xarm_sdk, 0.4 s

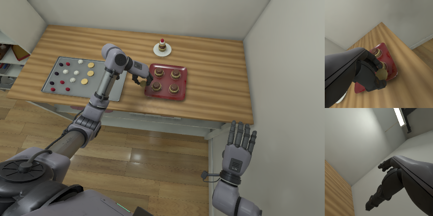R 416 -173 1003, 90 -3 -43, 42 30 86, 96, tips 15 -12 123, 26 105 124, 5 106 125, -16 106 122, -40 102 103. L 511 299 889, 0 0 -100, -45 89 0, 33, tips 15 -21 125, 22 -69 125, 5 -68 125, -11 -41 61, -27 -38 56. Base. Camera 210 26 1524, 32 17 -93, 46 -89 0
right.set_servo_cartesian([416.0, -173.5, 1003.0, 116.9, 16.4, 96.2])
right.set_gripper_position(850)
right.move_thumb(15.0, -12.1, 123.1)
right.move_index(25.9, 105.5, 124.4)
right.move_middle(5.0, 106.4, 125.3)
right.move_ring(-16.1, 106.2, 121.7)
right.move_little(-39.7, 102.0, 103.2)
left.set_servo_cartesian([510.8, 298.9, 889.5, 179.9, -0.3, -153.1])
left.set_gripper_position(293)
left.move_thumb(14.8, -20.6, 124.6)
left.move_index(22.4, -68.9, 125.1)
left.move_middle(5.0, -68.5, 125.1)
left.move_ring(-11.5, -41.0, 60.7)
left.move_little(-27.3, -38.4, 55.5)
base.move(0.0, 0.0, 0.0)

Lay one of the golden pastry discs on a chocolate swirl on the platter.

right.set_servo_cartesian([416.0, -173.0, 1003.0, 117.0, 16.2, 96.4])
right.move_index(25.9, 105.4, 124.4)
right.move_middle(5.0, 106.3, 125.3)
right.move_ring(-16.1, 106.2, 121.8)
left.set_servo_cartesian([557.7, 211.0, 889.3, 180.0, 0.1, -151.2])
left.set_gripper_position(158)
left.move_thumb(15.3, -25.2, 123.4)
left.move_index(22.5, -67.3, 125.0)
left.move_middle(5.0, -65.5, 124.1)
left.move_ring(-11.4, -40.5, 61.4)
left.move_little(-27.3, -38.4, 54.5)
base.move(0.0, 0.1, 0.0)
